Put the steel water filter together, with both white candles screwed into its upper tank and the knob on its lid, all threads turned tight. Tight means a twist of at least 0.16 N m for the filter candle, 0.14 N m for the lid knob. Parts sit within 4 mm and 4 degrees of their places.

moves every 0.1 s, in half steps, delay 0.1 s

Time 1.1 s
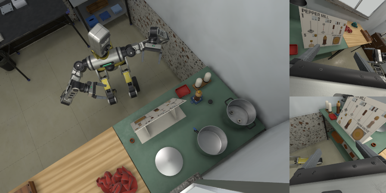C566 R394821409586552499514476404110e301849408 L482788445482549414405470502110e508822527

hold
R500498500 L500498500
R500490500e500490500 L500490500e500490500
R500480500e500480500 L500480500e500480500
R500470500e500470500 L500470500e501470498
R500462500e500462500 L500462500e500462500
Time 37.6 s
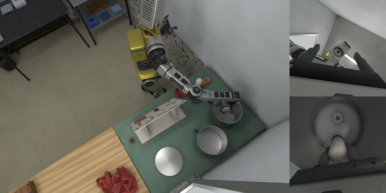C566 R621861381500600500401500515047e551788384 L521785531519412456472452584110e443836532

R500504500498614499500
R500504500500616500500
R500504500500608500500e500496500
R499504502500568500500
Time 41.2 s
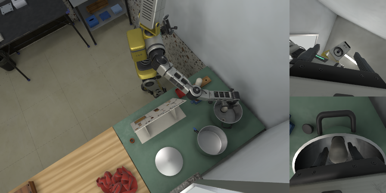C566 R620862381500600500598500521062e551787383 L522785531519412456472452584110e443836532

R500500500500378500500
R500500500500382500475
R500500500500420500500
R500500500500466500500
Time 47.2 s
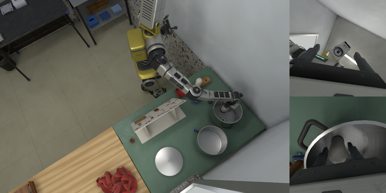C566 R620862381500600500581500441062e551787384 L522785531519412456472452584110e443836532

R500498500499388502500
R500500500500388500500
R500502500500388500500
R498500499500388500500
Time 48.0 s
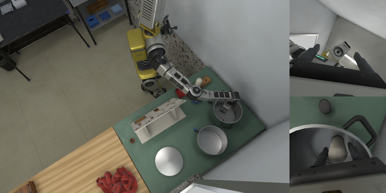C566 R620862381500600500553500585047e551787383 L522785531519412456472452584110e443836532

R500500500499468502500
hold
R500500500499502502500
R500500500500516500500
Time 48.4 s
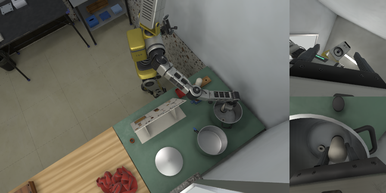C566 R620862381500600500541500591047e551787384 L522785531519412456472452584110e443836532

R500502500500536500500
R500502500500568500500
R500502500500598500500
R500502500500614500500
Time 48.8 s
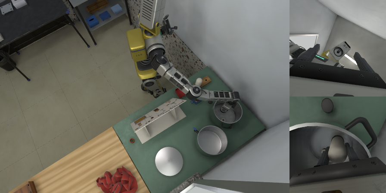C566 R620862381500600500578500563047e551787384 L521785531519412456472452584110e443836532

R500502500500618500500
R500502500500618500500e503494499
R500502500500616500500
R500502500500618500500
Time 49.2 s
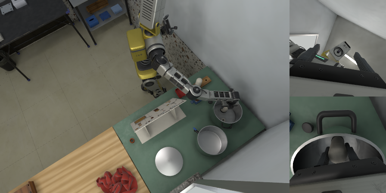C566 R620862381500600500598500482047e551787384 L521785531519412456472453584110e443836532

R500502500500618500500
R500502500500618500500
R500502500500618500500
R500502500500618500500
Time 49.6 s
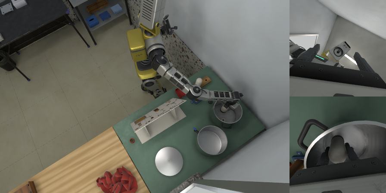C566 R620862381500600500550500413047e551787384 L521785531519412456472452584110e443836532

R500502500500618500500
R500502500500616500500
R500502500500616500500
R500502500500618500500
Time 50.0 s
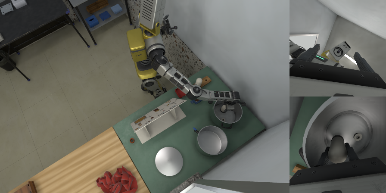C566 R620862381500600500467500406047e551787384 L521785531519412456472452584110e443836532

R500502500500618500500
R500502500498618499500
R500502500498618499500
R500502500498618499500
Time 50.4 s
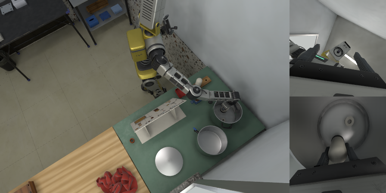C566 R620862381500600500406500465047e551788384 L522785531519412456472452584110e443836532

R500502500498618499500
R500502500498618499500
R500502500498618499500
R500502500498616499500
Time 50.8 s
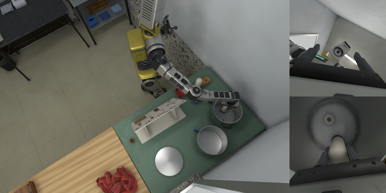C566 R620862381500600500413500549047e551788384 L522785531519412456472452584110e443836532

R500502500498614499500
R500502500498578499500
R500502500500534500500
hold
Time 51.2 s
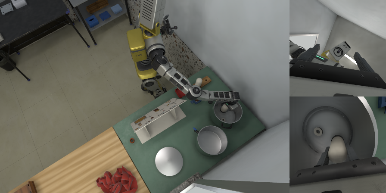C566 R620862381500600500453500588047e551788384 L522785531519412456472452584110e443836532

hold
R500502500500498500515
hold
R500500500498496499500
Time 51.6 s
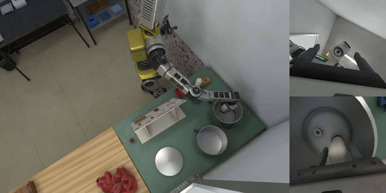C566 R620862381500600500453500588062e551789384 L522785531519412456472452584110e443836532

R500498500498462499500
R501498498500418500500
R501500498499392502500e505492503
R500500500500386500500
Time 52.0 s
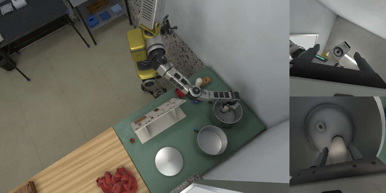C566 R620862381500600500416500555062e551788384 L522785531519412456472452584110e443836532

R500498500500386500500
R500500500500386500500
R502500501500386500500
R502500501500386500500
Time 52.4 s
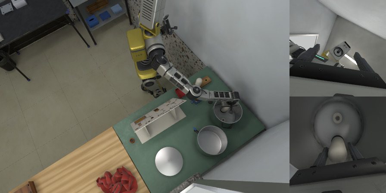C566 R620862381500600500403500474062e551787384 L522785531519412456472452584110e443836532

R500500500500386500500
R500500500500386500500
R500500500500386500500
R500500500500386500500
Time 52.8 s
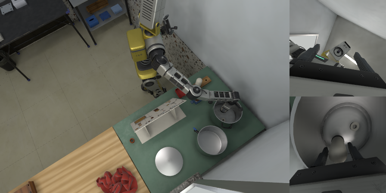C566 R620862381500600500455500411062e551787384 L522785531519412456472452584110e443836532

R500500500500386500500
R500500500500386500500
R500500500500386500500
R500500500500390500475
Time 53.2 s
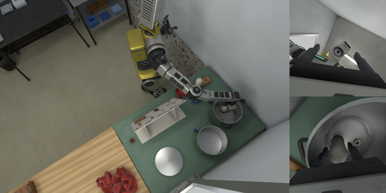C566 R620862381500600500537500407062e551787384 L522785531519412456472452584110e443836532

R500500500500424500500
R500500500500468500500
hold
hold
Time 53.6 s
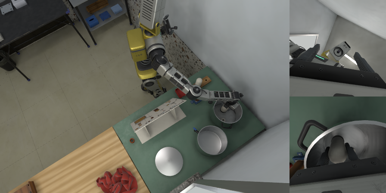C566 R620862381500600500566500425047e551787384 L522785531519412456472452584110e443836532

R500502500500516500500
R500506500500536500500
R500508500500568500500
R500508500500598500500
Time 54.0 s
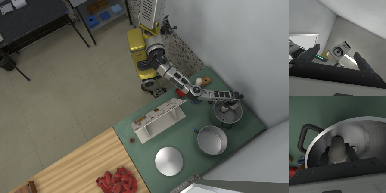C566 R620862381500600500544500410047e551788384 L521785531519412456472453584110e443836532

R500508500500614500500
R500508500500616500500
R500508500500616500500
R500508500500618500500
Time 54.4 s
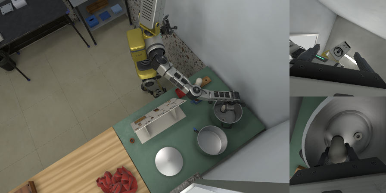C566 R620862381500600500462500407047e551788384 L521785531519412456472453584110e443836532

R500508500500618500500
R500508500500616500500
R500508500500616500500
R500508500500618500500e500496500
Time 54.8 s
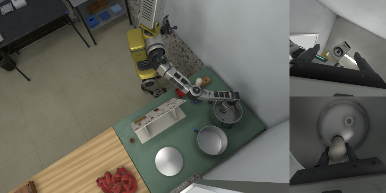C566 R620862381500600500405500467047e551788384 L521785531519412456472453584110e443836532

R500508500500618500500
R500508500500616500500
R500508500500600500500
R500508500500580500500
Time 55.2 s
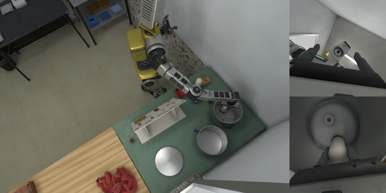C566 R620862381500600500411500546047e551788384 L521785531519412456472453584110e443836532

R500508500500560500500
R500508500500542500500
R500508500500526500500
hold
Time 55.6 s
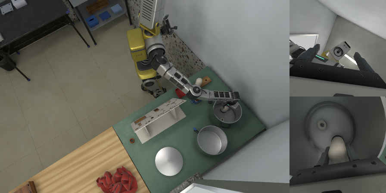C566 R620862381500600500430500571047e551788384 L521785531519412456472453584110e443836532

hold
R500502500500500500500
hold
hold
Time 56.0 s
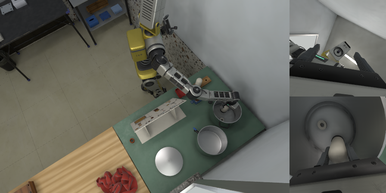C566 R620862381500600500430500571047e551788384 L522785531519412456472452584110e443836532

hold
R501502498500500500515
hold
hold
hold
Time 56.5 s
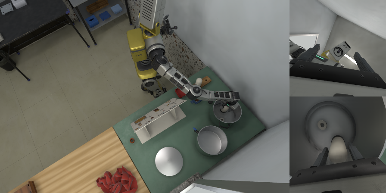C566 R620862381500600500430500571062e551788384 L522785531519412456472452584110e443836532

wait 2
R500470500500502500500
R499436502500500500500
R497406505500488500500
R492396509500472500513
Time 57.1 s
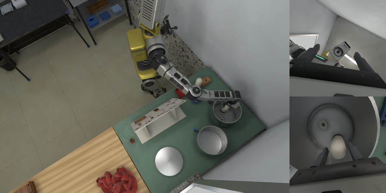C566 R620854381500600500430500571062e549783380 L522785531519412456472452584110e443836532

R478412526500444500500
R463442545499420502500
R457468555499408502500
R457482558500404500500
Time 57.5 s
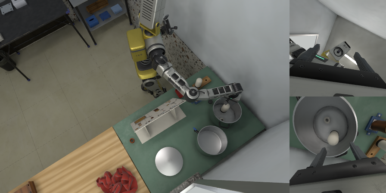C566 R615837388500600499405500533075e543778374 L521785531519412456472452584110e443836532

R457490555502402501500
R459496552501402503500
R462500551501400503500
R463502550502400501500
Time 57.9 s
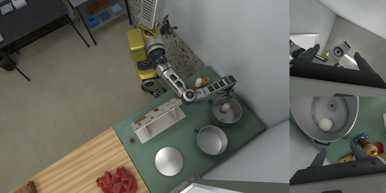C566 R606835400500600499408500461075e539777371 L522785531519412456472452584110e443836532

R461502549500402500500
R462504547500402500500
R464506548500402500500e497496498
R464506548501402503500e502496501
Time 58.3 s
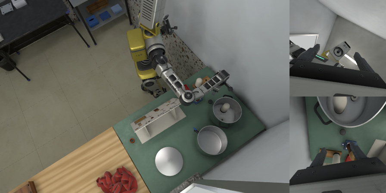C566 R598836410501600500458500409075e537777370 L522785531519412456472452584110e443836532

R463506550501400503500e503500502
R462508551500400500500e503502502
R460510553500402500500e505504503
R458510554502404501500e507504504
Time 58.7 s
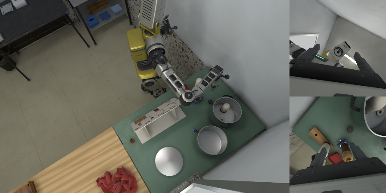C566 R589837421501600499530499404075e538777371 L522785531519412456472452584110e443836532

R454514559502404501500e510506507
R452514562500410500500
R455514557500426500500
R463512545499446502500
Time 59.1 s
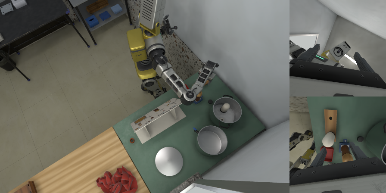C566 R580840433500600500583499445075e541779373 L522785531519412456472452584110e443836532

R481506526502472501500
R495502508502492501500
R500500500
hold
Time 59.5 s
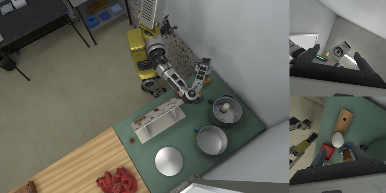C566 R576841438500600500592500461075e543780374 L522785531519412456472452584110e443836532

R500504500
R500516500
R500532500
R500548500
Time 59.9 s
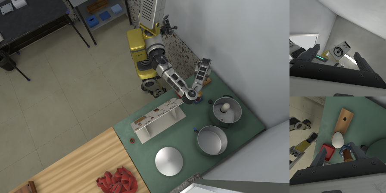C566 R576845438500600500592500460075e543781374 L522785531519412456472452584110e443836532

R500558500
R500562500
R500560500
R500546500
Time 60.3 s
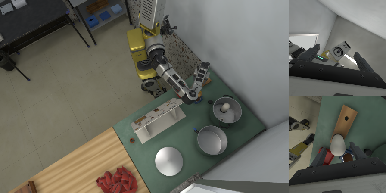C566 R576857438500600500592500460075e543785376 L522785531519412456472452584110e443836532

R500530500
hold
R500504500
hold
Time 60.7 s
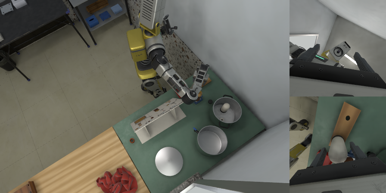C566 R576861438500600500592500460075e543787376 L522785531519412456472452584110e443836532

hold
R500500500500500500462
hold
hold
hold
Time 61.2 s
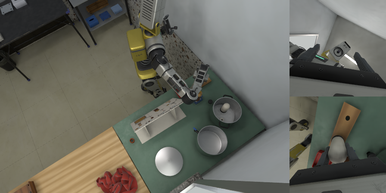C566 R576861438500600500592500460047e543787376 L522785531519412456472452584110e443836532

R500490500
R500472500
R511448495500494500500
R527422484500484500500
R546412470500474500500e496460488
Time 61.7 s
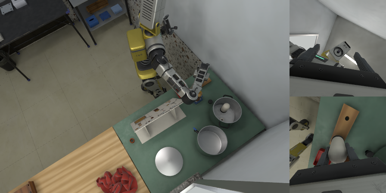C566 R577854437500600500593500463047e543783375 L522785531519412456472452584110e443836532

R562416452500464500500
R571426439500458500500
R571434432500454500500
R569440423498450499500
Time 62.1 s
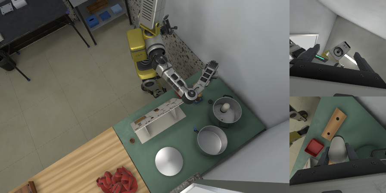C566 R591837426500600500599500490047e542776373 L522785531519412456472452584110e443836532

R565446419498446499500
R560452412500444500500
R556454407500444500500
R549460400498444499500
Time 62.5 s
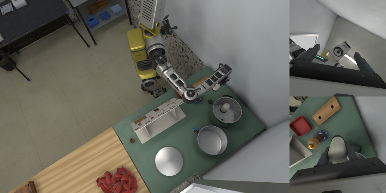C566 R604825408499600501596501529047e542774373 L522785531519412456472452584110e443836532

R542464396498446499500
R535472392498448499500
R529478387498450499500
R519490383498452499500
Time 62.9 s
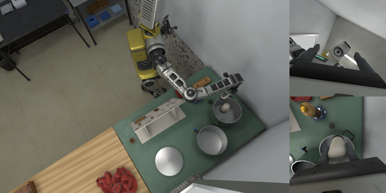C566 R613819386500600500578500563047e543772373 L522785531519412456472452584110e443836532

R509506384498458499500
R501526403498466499500
R498542434497476501500
R497538465497486501500
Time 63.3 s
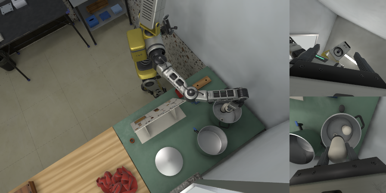C566 R615821364500600501557499582047e544772374 L522785531519412456472452584110e443836532

R499520487
hold
hold
hold
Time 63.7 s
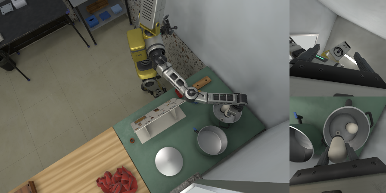C566 R614825361500600500554500584047e544773374 L522785531519412456472452584110e443836532

hold
R500518500
R500542500
R502564501
R501576503
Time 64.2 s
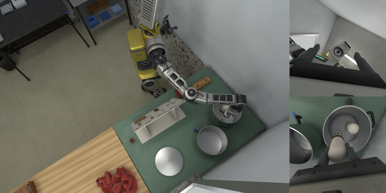C566 R614831361500600500554500584047e544776375 L522785531519412456472452584110e443836532

R499582502
R498584499e505522511
R500580500
R502572501
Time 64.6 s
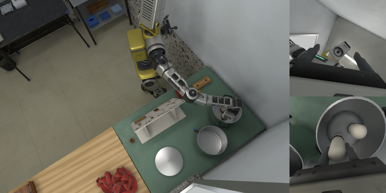C566 R614849361500600500554500584047e546781377 L522785531519412456472452584110e443836532

R500554500
R498532499
R500520500
R500514500
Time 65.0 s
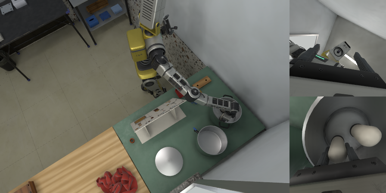C566 R614860361500600500554500584047e548785380 L522785531519412456472452584110e443836532

R500508500
hold
hold
hold
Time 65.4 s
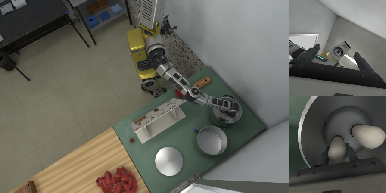C566 R614861361500600500554500584047e548786380 L522785531519412456472452584110e443836532

R500502500500546500500
R500502500500592500500
R500502500500612500500
R500502500500614500500
